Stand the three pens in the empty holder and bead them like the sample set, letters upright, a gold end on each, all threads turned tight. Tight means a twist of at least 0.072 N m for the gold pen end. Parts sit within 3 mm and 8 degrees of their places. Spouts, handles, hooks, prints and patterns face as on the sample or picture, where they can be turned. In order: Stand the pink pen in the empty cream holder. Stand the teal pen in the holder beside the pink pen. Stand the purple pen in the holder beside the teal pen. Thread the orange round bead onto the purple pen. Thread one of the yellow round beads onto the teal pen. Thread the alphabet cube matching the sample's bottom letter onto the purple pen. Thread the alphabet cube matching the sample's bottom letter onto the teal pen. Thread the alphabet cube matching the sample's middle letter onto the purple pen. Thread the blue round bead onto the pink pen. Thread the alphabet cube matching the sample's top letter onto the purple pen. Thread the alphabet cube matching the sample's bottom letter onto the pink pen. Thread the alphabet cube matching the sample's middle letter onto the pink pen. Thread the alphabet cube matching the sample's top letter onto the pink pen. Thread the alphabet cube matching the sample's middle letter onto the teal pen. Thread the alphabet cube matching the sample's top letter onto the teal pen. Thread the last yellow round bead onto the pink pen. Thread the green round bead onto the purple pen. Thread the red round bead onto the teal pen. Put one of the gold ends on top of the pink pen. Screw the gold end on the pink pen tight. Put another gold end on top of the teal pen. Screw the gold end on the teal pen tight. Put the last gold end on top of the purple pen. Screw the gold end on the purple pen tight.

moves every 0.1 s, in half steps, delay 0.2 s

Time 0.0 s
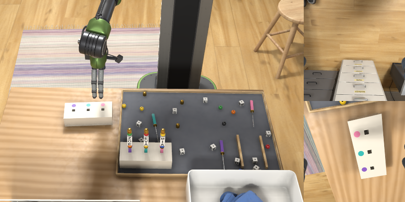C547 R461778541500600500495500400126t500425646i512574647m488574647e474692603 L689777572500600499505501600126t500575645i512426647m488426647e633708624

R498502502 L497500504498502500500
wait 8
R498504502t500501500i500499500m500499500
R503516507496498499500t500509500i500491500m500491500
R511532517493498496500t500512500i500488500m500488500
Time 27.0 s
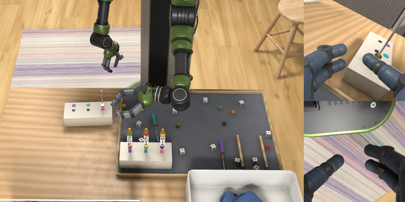C547 R457888680499600500436500423027t500477645i512522647m488522647e455752692 L476799526411527463456475587021t500520646i512482646m488482646e536752608

L522500472529476479500
L526500475529476479500
L529500479529474479500
L530500484529474478500
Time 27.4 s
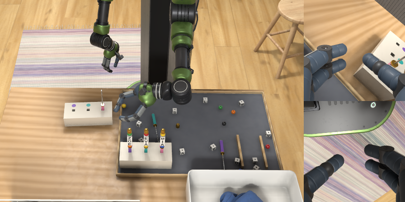C547 R457888680499600500436500423027t500477645i512522647m488522647e455752692 L480799520422546457440467573021t500520646i512482646m488482646e536752612

L533500490529476478500
L534500495529476479500
L537500500529476479500
L536500503529476479500
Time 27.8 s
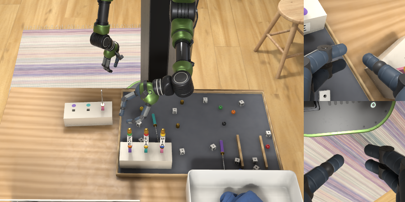C547 R457888680499600500436500423027t500477645i512522647m488522647e455752692 L486799517437564456425465556021t500520646i512482646m488482646e536752615

L535500507529476478500
L535500509529474478500
L534500511529474478500
L534500513529476479500
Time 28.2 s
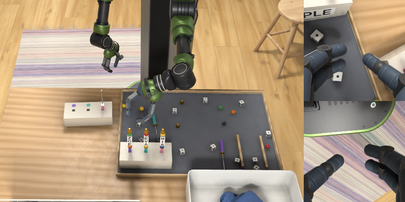C547 R457888680499600500436500423027t500477645i512522647m488522647e455752692 L493799517453579461413467538021t500520646i512482646m488482646e536752618

L532502513529476479500
L532502513529476479500
L532502513529476478500
L534500515529476478500
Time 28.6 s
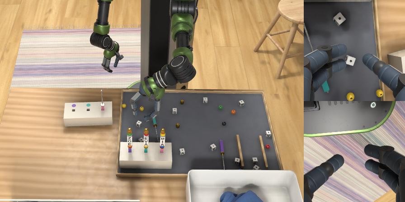C547 R457888680499600500436500423027t500477645i512522647m488522647e455752692 L499800519470591471405475518021t500520646i512482646m488482646e537752619

L534500513529476478500
L532500513529476479500
L530504512529476479500
L528506512526478481500
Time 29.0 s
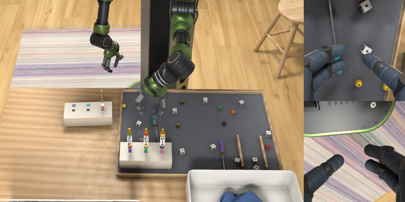C547 R457888680499600500436500423027t500477645i512522647m488522647e455752692 L506800522487598485401487500021t500520646i512482646m488482646e537752617

L521514508520484484500
L513520505512490490500
L505518505
L504510503502498498500
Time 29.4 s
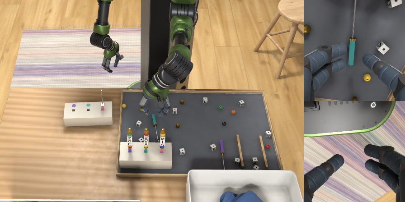C547 R457888680499600500436500423027t500477645i512522647m488522647e455752692 L511801524499600499401499486021t500520646i512482646m488482646e536752613

hold
hold
hold
L498514502
L498530502
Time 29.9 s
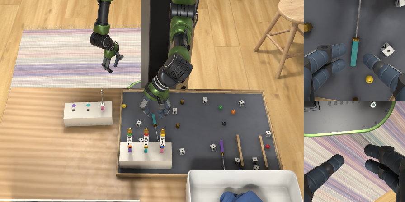C547 R457888680499600500436500423027t500477645i512522647m488522647e455752692 L511803524500600501401500485021t500520646i512482646m488482646e536752612

L498546502
L498552502498502500500
L500548502
L500538502
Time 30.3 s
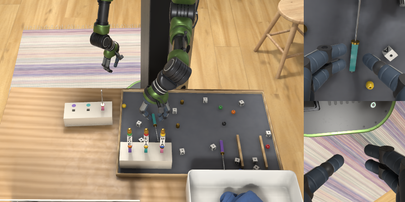C547 R457888680499600500436500423027t500477645i512522647m488522647e455752692 L511808524500600501401500485021t500520646i512482646m488482646e536752613

L502522502
hold
hold
Lt500495500i500503501m500503501
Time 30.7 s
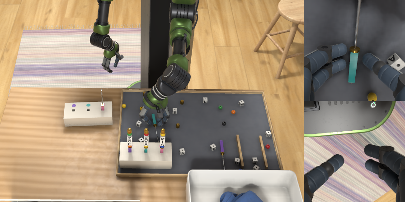C547 R457888680499600500436500423027t500477645i512522647m488522647e455752692 L511814524501600500401500485021t500520646i512482646m488482646e536752613

Lt500494500i500504501m500504501
Li500504500m500505500
Lt500494500i500506500m500506500
Lt500494500i500506500m500506500
Lt500494500m500506500
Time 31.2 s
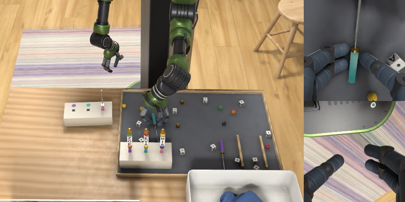C547 R457888680499600500436500423027t500477645i512522647m488522647e455752692 L511814524500600500401500485013t500515646i512485647m488485647e536752613

Lt500497499i500502499m500502499
Lt500492496i500506497m500506497
Lt500488493i500510495m500509495
L500504500t500487493i500511495m500511495
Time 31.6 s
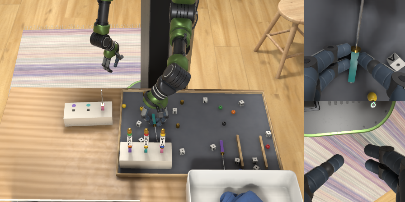C547 R457888680499600500436500423027t500477645i512522647m488522647e455752692 L511814524500600500401500485008t500513647i512487648m488488648e536752613

Lt500487494
hold
Lt500488495i500511496
hold
